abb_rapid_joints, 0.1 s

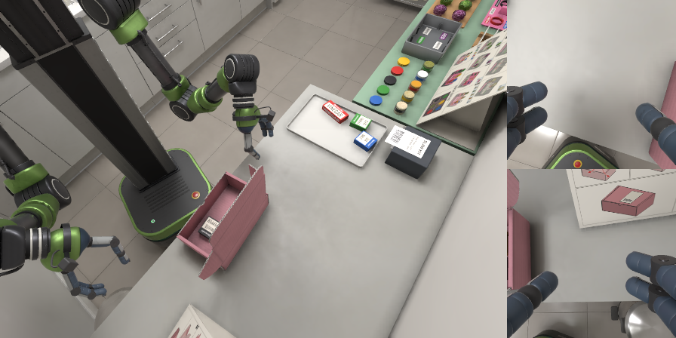R joints -1 36 104 56 -113 92, 664 -101 214, 49 22 -84, 38 -92 -2, 56, tips 0 -37 145, 12 36 146, -12 36 146. L joints 31 14 125 43 -109 113, 517 396 117, 29 16 -94, 57 -82 3, 73, tips 0 46 145, 12 -44 146, -12 -44 147. Torso joints 556. Base. Camera 961 151 844, -46 21 -87, 55 83 -9
T_ROB_R: MoveAbsJ [-0.6,35.5,104.5,55.9,-113.2,92.3], vmax, fine, tool0;
T_ROB_R: g_MoveTo 55.7;
T_ROB_R: Set_thumb [0.0,-36.7,145.1];
T_ROB_R: Set_index [11.5,36.4,146.4];
T_ROB_R: Set_middle [-11.5,35.9,146.5];
T_ROB_L: MoveAbsJ [30.7,14.3,124.7,43.3,-109.2,113.0], vmax, fine, tool0;
T_ROB_L: g_MoveTo 73.1;
T_ROB_L: Set_thumb [0.0,45.9,145.3];
T_ROB_L: Set_index [11.5,-44.0,146.4];
T_ROB_L: Set_middle [-11.5,-44.4,146.5];
Set_torso [555.8];
Set_base [0.0,0.0,0.0];

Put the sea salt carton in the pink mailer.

T_ROB_R: MoveAbsJ [-0.6,35.6,104.4,55.8,-113.2,92.3], vmax, fine, tool0;
T_ROB_R: g_MoveTo 55.5;
T_ROB_R: Set_thumb [0.0,-36.9,145.1];
T_ROB_R: Set_index [11.5,36.5,146.4];
T_ROB_R: Set_middle [-11.5,36.2,146.7];
T_ROB_L: MoveAbsJ [37.2,15.9,120.8,35.5,-99.9,119.9], vmax, fine, tool0;
T_ROB_L: g_MoveTo 73.7;
T_ROB_L: Set_thumb [0.0,45.7,145.3];
T_ROB_L: Set_index [11.5,-43.9,146.4];
T_ROB_L: Set_middle [-11.5,-43.9,146.4];
